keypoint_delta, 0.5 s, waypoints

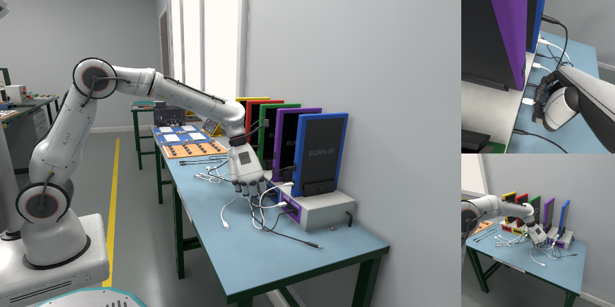R 106 419 854, 21 90 39, 19 35 -92, 0, tips 22 55 156, 31 73 157, 9 62 96, -14 59 85, -30 57 77. Base. Camera 452, 1 30 95, 100 -2 0

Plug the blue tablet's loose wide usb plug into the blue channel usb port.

R513498506501501500501501500t504517491i498486490m500500500r500500499l500500500 B500500500
